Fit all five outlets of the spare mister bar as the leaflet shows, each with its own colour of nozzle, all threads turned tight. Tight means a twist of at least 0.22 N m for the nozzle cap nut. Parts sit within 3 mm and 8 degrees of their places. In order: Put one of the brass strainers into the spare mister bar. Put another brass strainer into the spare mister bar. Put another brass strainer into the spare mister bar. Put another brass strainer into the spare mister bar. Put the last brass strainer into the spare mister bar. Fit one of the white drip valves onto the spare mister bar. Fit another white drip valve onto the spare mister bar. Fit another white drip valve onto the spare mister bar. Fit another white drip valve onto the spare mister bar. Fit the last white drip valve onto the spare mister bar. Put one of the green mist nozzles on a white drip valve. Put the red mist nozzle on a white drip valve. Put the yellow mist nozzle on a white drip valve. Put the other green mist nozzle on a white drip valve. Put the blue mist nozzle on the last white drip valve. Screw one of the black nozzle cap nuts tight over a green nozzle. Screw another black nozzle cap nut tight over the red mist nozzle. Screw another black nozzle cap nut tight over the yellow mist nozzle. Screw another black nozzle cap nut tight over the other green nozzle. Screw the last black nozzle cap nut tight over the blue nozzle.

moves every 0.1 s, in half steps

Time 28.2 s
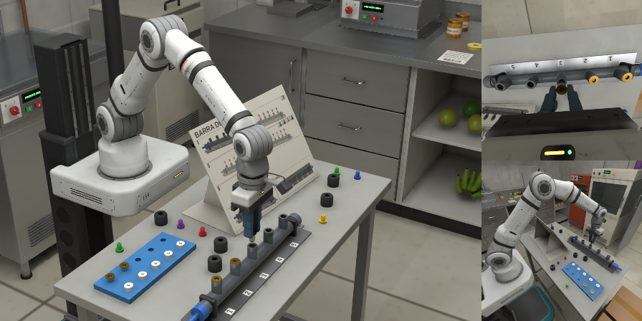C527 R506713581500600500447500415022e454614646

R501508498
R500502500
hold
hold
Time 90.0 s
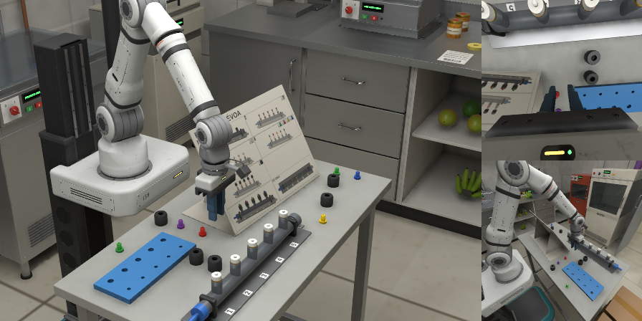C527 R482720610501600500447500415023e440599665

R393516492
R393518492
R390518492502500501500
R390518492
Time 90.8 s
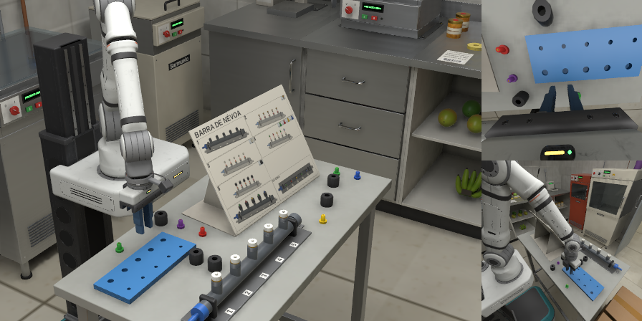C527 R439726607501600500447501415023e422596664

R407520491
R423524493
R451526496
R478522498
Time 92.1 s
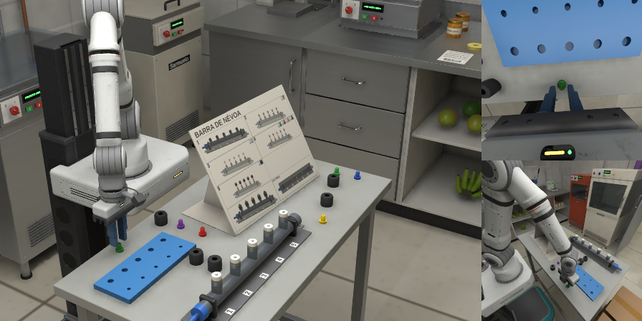C527 R422736606500600500447500415023e417598656

R502522501
R502512501
hold
hold
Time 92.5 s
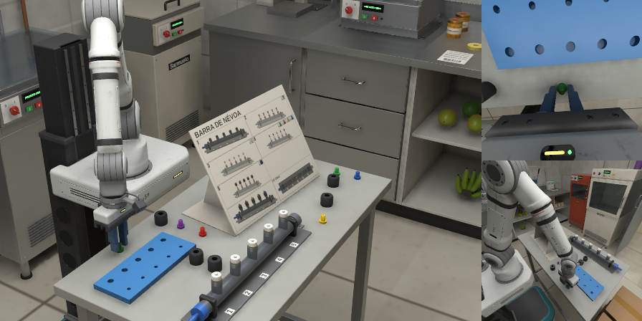C527 R422739606500600500447500415023e417600653

R500498500500500500494
R500500500
hold
hold
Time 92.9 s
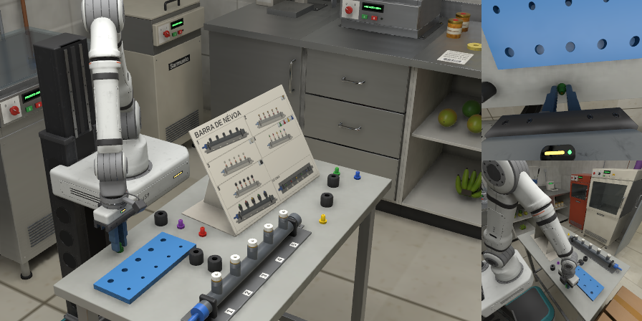C527 R422739606500600500447500415017e417600653

R499500502500500500492
hold
R500500500500500500496
hold
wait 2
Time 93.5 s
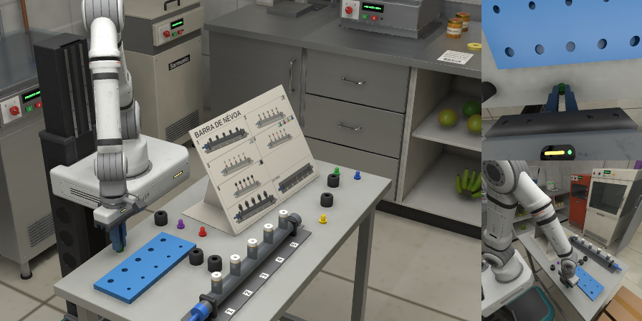C527 R422739606500600500447500415011e417600653

R501488498
R506474492
R529462474
R552458455
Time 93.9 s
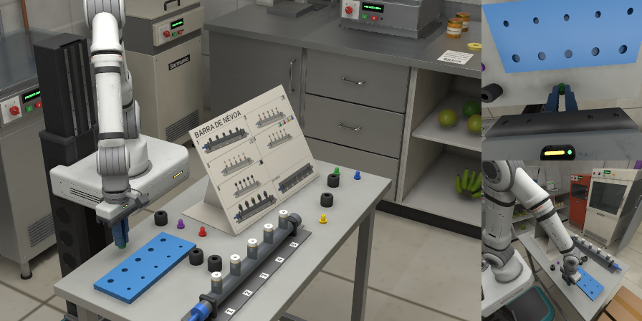C527 R426733602500600500447500415011e418599656

R569460438
R576466433
R578470430
R581470430
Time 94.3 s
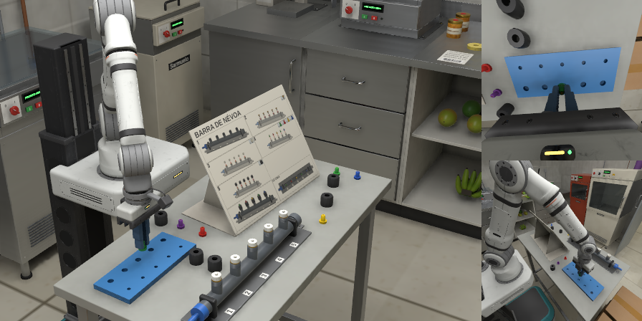C527 R442726588499600501447500415011e424601652

R581468429
R578468430
R578470430
R580470428
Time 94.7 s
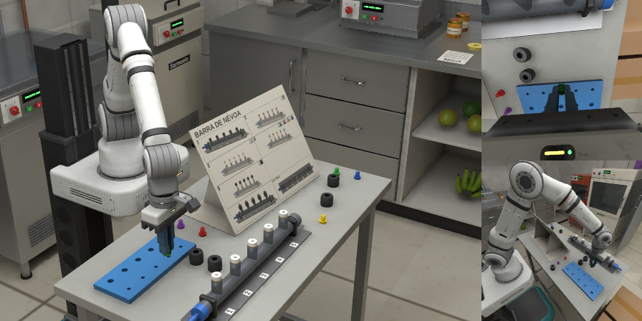C527 R459720573500600501447500415011e431606645

R581468430
R581468429498500499500
R580470431
R577472431
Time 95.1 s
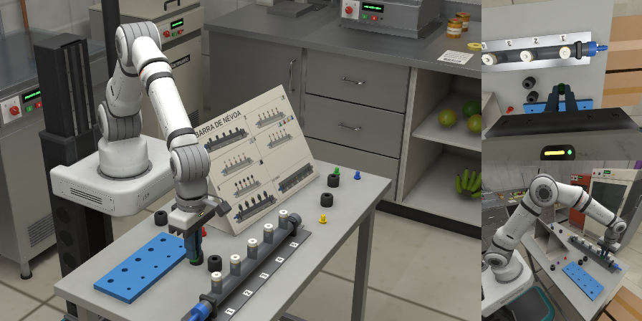C527 R475713558500600500447500415011e440614637

R569478438
R557486449
R537502468
R518514484
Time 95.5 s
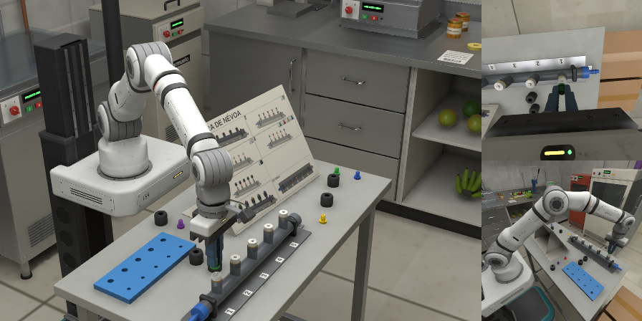C527 R485711549500600500447500415011e446624629

R505514494
hold
hold
hold
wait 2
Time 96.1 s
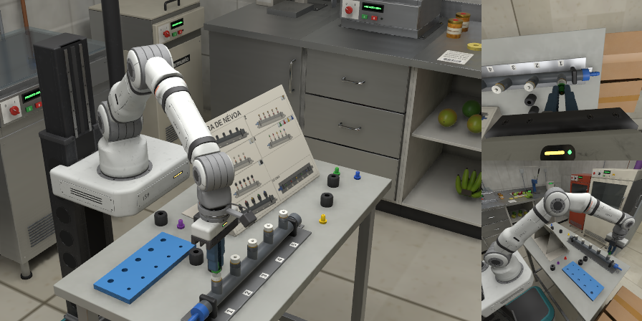C527 R486713548500600500447500415011e447626628

R500504500
R500508500
R500510500
R500510500
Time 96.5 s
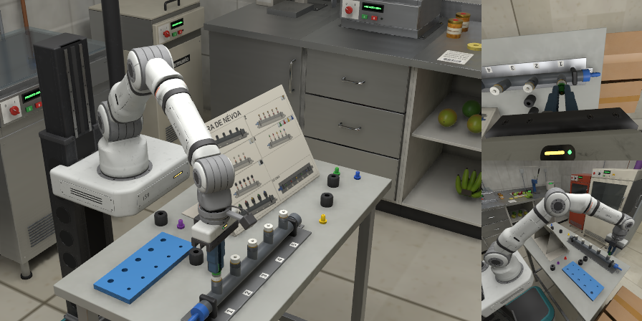C527 R486715548500600500447500415011e447626628

R500510500
R500508500
hold
R499500502
hold
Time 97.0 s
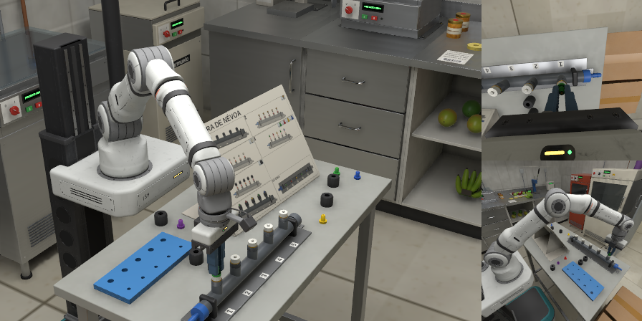C527 R486716548500600500447500415011e447627628

hold
hold
R500500500500500500512
hold
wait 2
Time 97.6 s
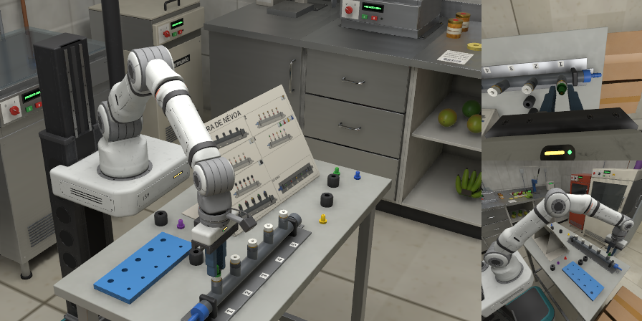C527 R486716548500600500447500415023e447627628

hold
hold
R500486500501496498500
R500472503501492496500
R499456514501486493500
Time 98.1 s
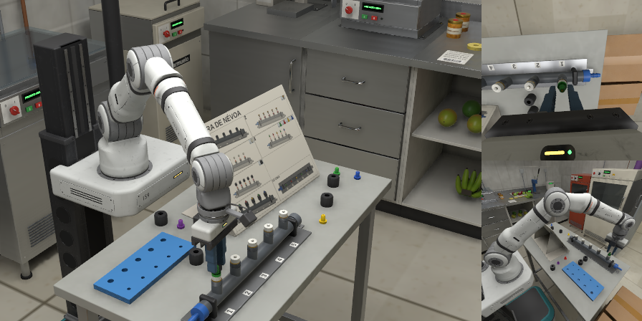C527 R486713549501600501449501414023e447626628

R495452532502480488500
R492470560501474486500
R486496587501470486500
R484518601500470484500
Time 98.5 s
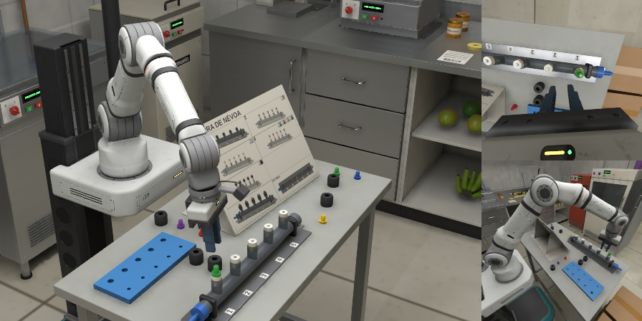C527 R484708563511599502468506405023e441615637

R483528603500470484500
R482534601500470484500
R484534601500470484500
R484534601498472483500
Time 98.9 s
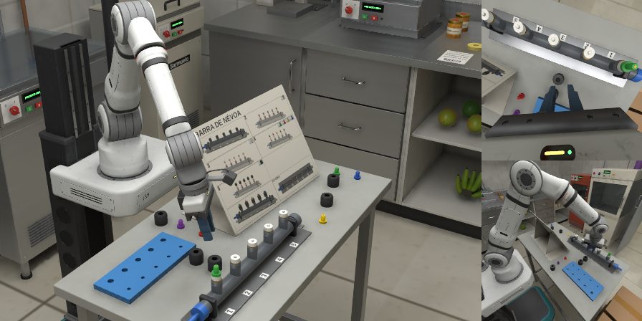C527 R481715584522597505490507401023e436605649

R483534603497472482500
R483534603497470482500
R484534601496470483500
R483534600494474485500
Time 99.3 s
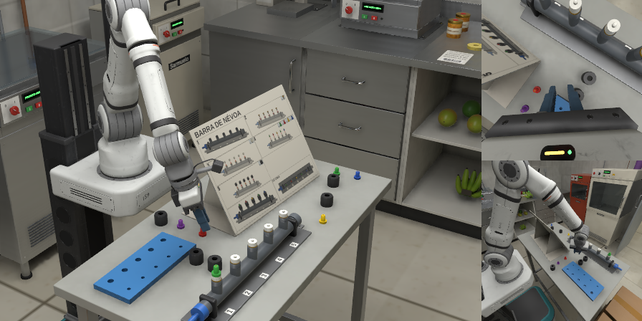C527 R478723605533594507511503401023e431599658

R484532598496476486500
R486532587496482489500
R488534568498488493500
R491532542
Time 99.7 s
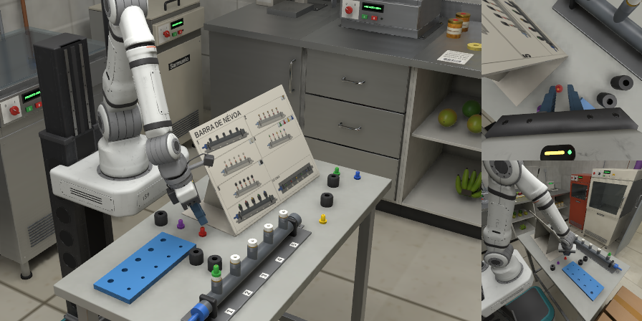C527 R475729622538592508522500403023e430597663

R495526519
R499516504
hold
R500502500
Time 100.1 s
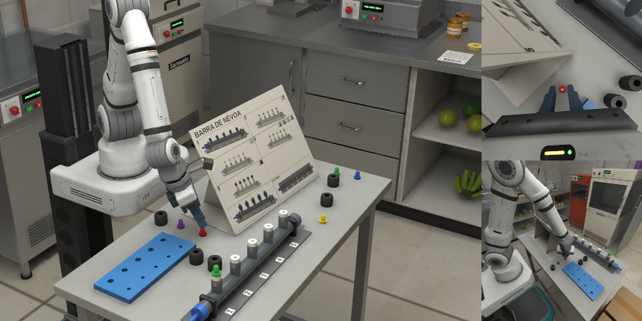C527 R474732623538592509522500403023e431598661

hold
hold
hold
R500508500
R500516500
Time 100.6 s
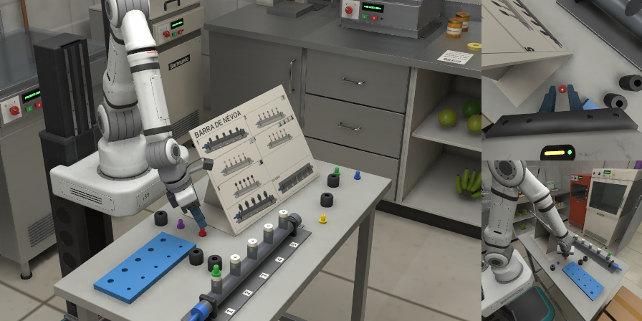C527 R474733623538592509522500403023e431598661

R500522500
R500524500
R500520500
R501514498
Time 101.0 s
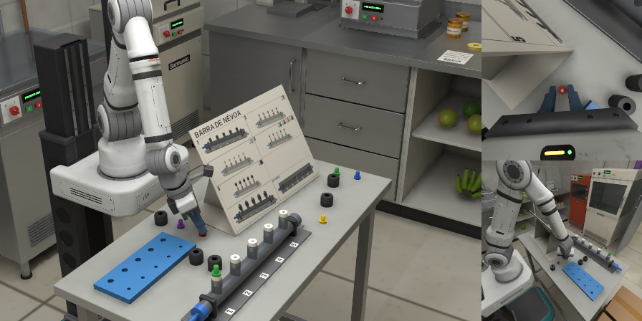C527 R474738623537592509523500403023e433600656

hold
hold
hold
R499500502500500500494
hold
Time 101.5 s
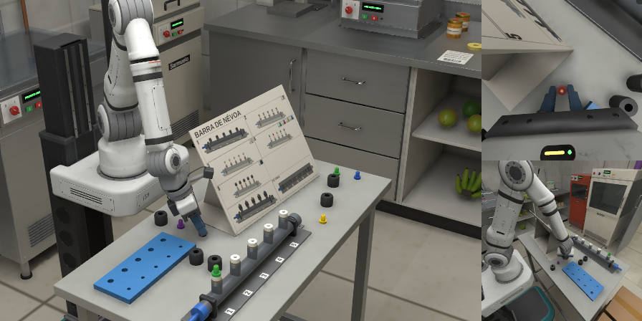C527 R474739623537592509522500403023e434601656

hold
hold
R500500500501500498492
hold
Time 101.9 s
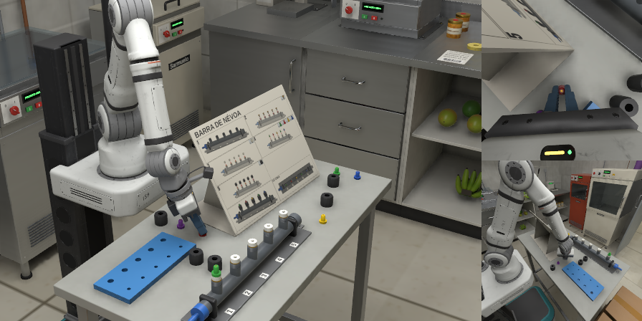C527 R474739623538592509522501403011e434601656

R498500499500500500496
hold
hold
hold
R501488496
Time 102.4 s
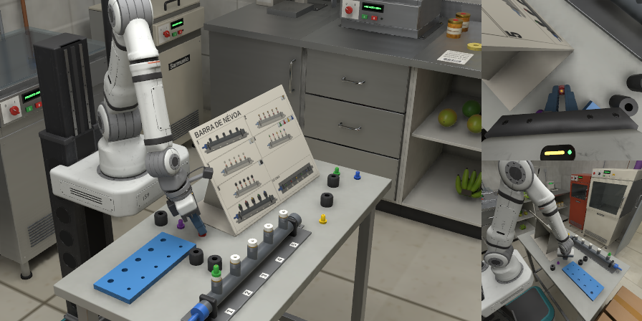C527 R474739623538592509522500403011e433601656

R502472488
R504458464
R509452435500502500500
R514452411500510503500
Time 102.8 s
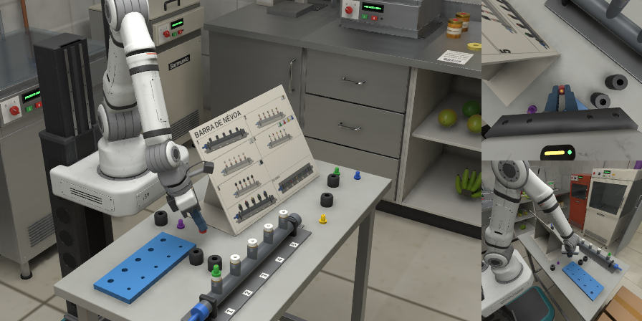C527 R476730613538592509521500402011e431599658

R517456400500522503500
R521458396499538504500
R527458395499548504500
R537456398497554503500
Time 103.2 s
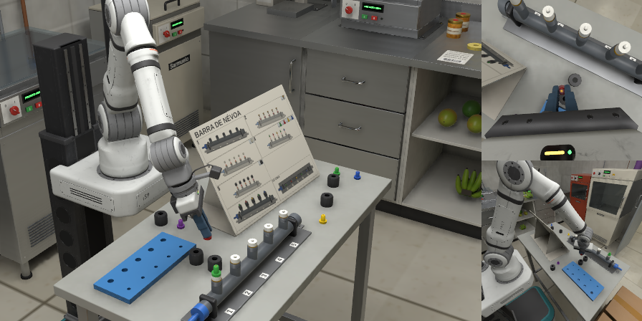C527 R480721592536593498493501400011e432601655

R546458400499554502500
R553458404498554499500
R556458409498554496500
R553466422498544496500
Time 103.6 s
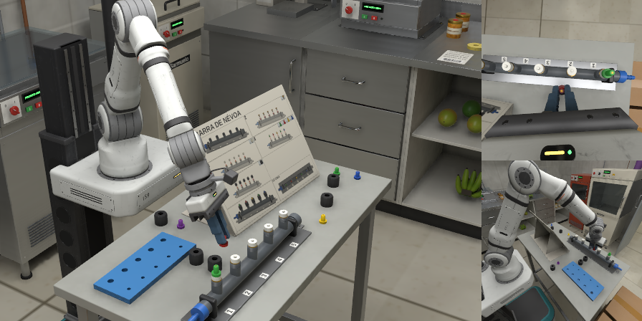C527 R491712572534593484456500410011e436604651

R545476436498532496500
R529496459497518497500
R514510480
R504512495
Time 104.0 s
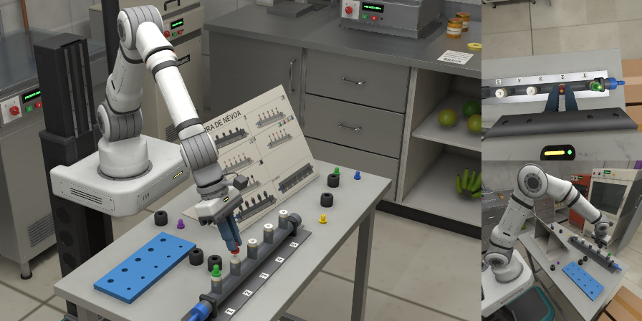C527 R497712564533592479447500415011e440607647

R501508498
hold
hold
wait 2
R500504500
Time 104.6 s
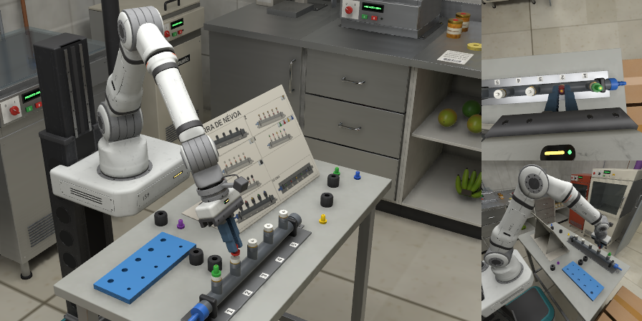C527 R497713564533592479447500415011e440608646

R500508500
R500512500
R500512500
R498508499
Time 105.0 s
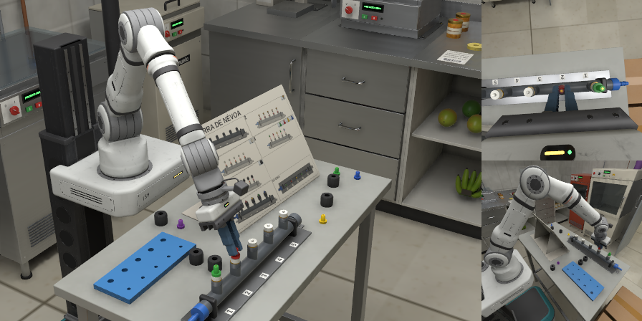C527 R497715564533592479447500415011e441609645

R498504499
hold
hold
R500500500500500500512
hold
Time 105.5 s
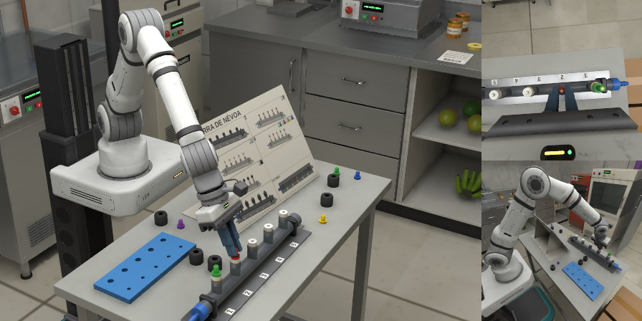C527 R497715564533592479447500415012e441609645

hold
hold
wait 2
R500486500
R502470504
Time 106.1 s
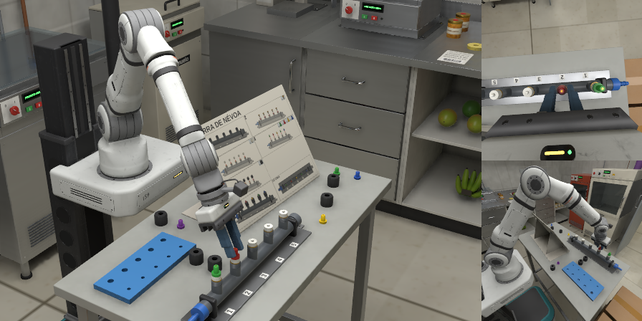C527 R497714564533592479447500415023e441609645

R514462517
R529468534
R550488559
R564504576
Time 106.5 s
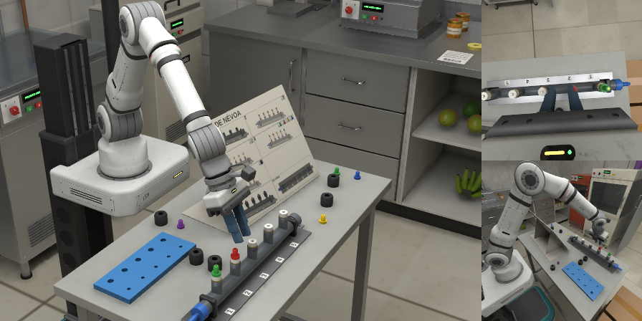C527 R503709571533592479447500415023e441605651

R573514588
R573516588
R573516588
R573518588
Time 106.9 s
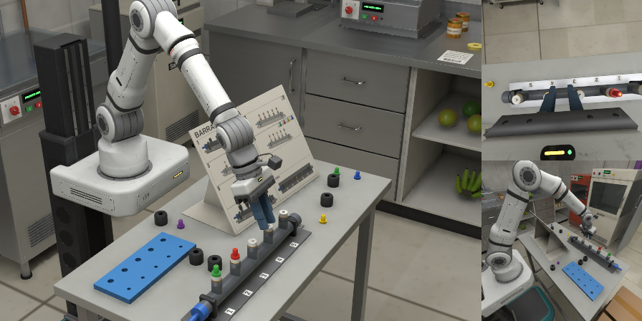C527 R518712589533592479447499415023e448604659

R575518588
R574518587502500501500
R573518588505500507500
R570518588510500513500
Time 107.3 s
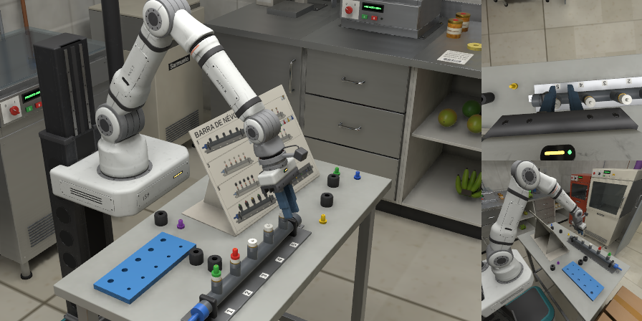C527 R534716607531593480447500415023e456605665

R567518591513500521500
R567520591517500527500
R566526590520500529500
R561536586518500528500
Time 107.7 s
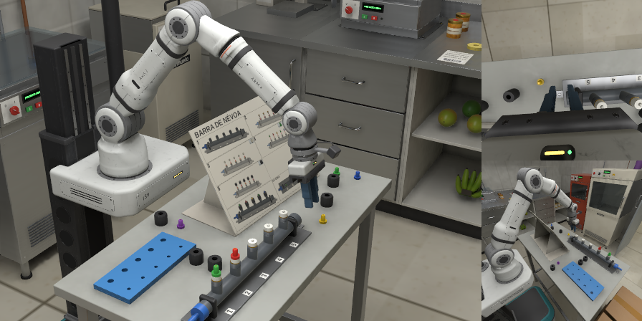C527 R548720626514599491447500415023e469612668

R548550571517500524500
R533558551513500519500
R517552524507500511500
R505536509
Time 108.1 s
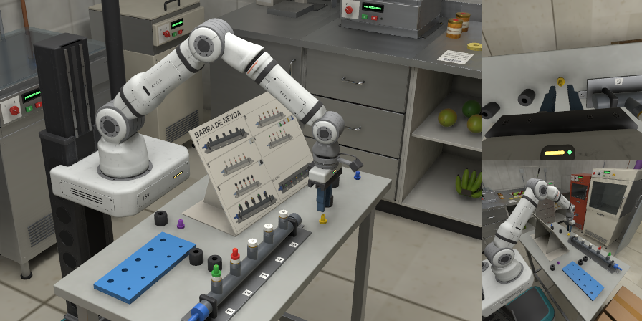C527 R556731637500600500447500415023e482623669

R500516503
R500506500501500498500
hold
hold
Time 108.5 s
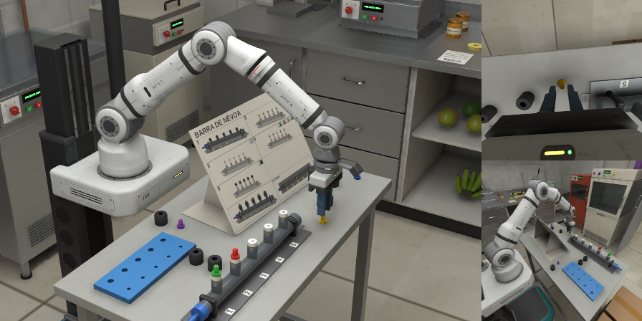C527 R556734638500600500447500415023e483624668

hold
R499512502
R499526502
R500530500
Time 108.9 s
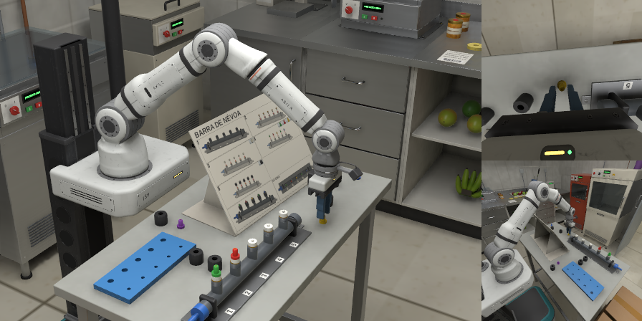C527 R556737638500600500447500415023e484625668

R500520500
R498510499
hold
R500500500
R500500500500500500494
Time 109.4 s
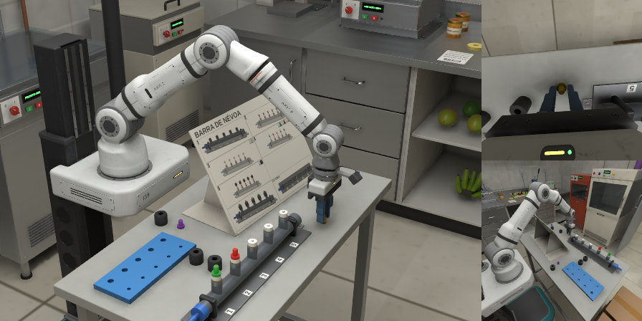C527 R556739638500600500447500415023e485627668

hold
R500502500
hold
R500500500500500500492
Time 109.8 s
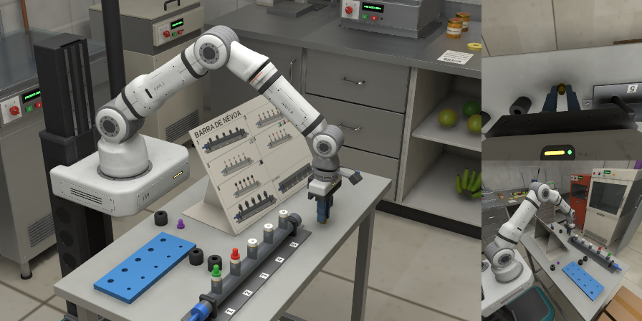C527 R556740638500600500447500415017e485627668

hold
R499498502500500500496
hold
hold
R500500500
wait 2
R498486496
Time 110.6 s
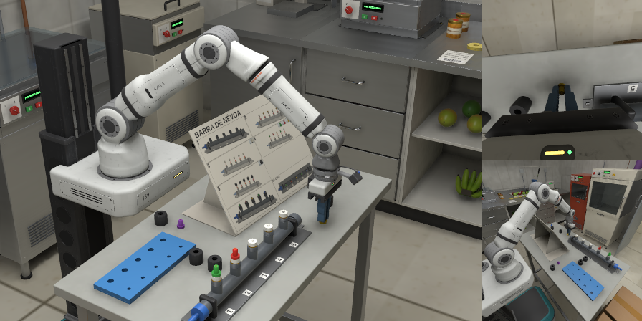C527 R556739638500600500447500415011e485627668

R495470488
R486458460
R477456430
R469458405
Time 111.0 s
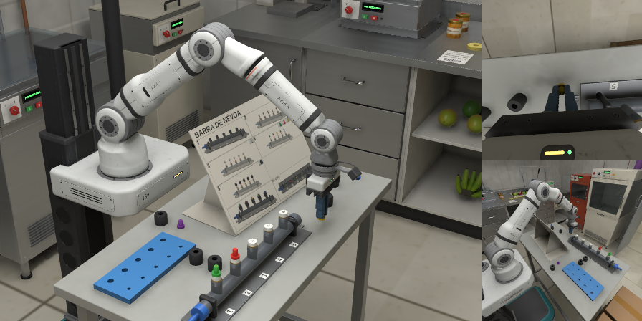C527 R553732630500600500447500415011e481624665

R463462397
R457464398
R449464401
R440462406
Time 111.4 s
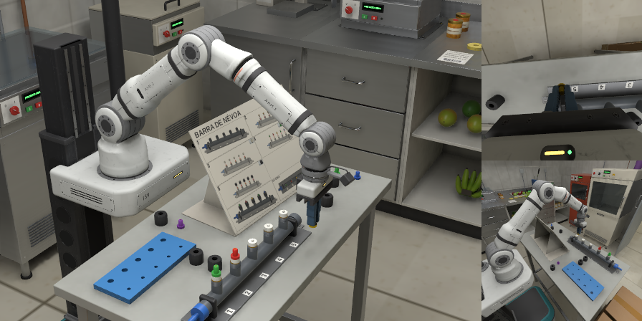C527 R544724609500600501447501415011e475623656

R432462413
R420462424
R412464433
R406464441
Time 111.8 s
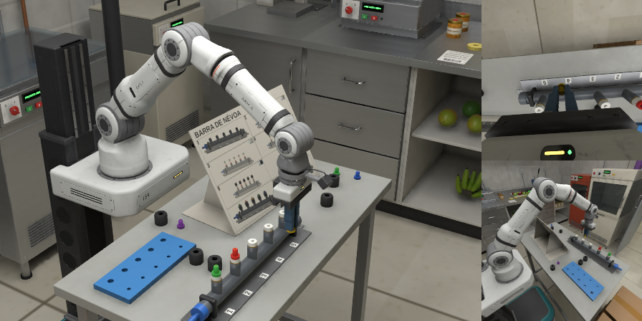C527 R528717592500600500447500415011e465619650

R405466445
R412472453
R425482462
R451500475
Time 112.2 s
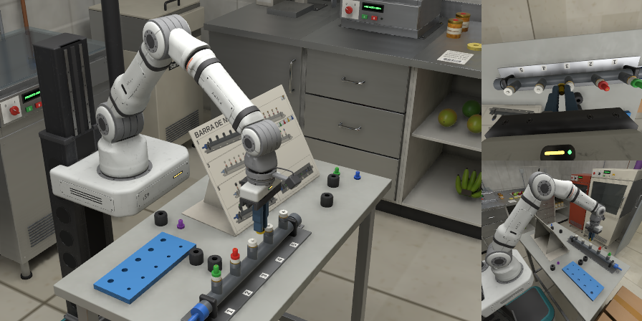C527 R510711582500600500447500415011e455614648

R475512487
R493514496
hold
R500502500
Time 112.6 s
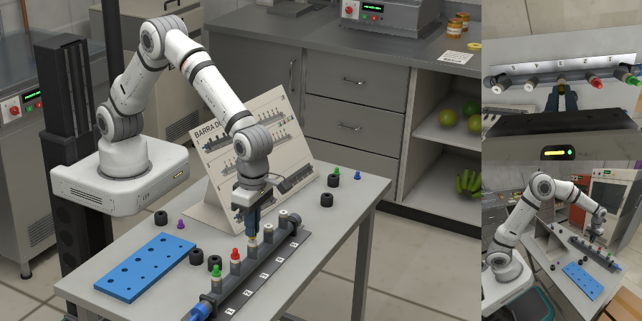C527 R506713581500600500447500415011e454614647

hold
R500500500
hold
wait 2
R500502500
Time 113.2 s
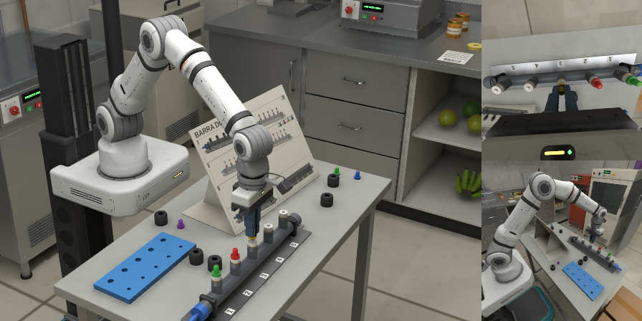C527 R507713581500600500447500415011e454614647

R500504500
R500508500
R500510500
R500512500
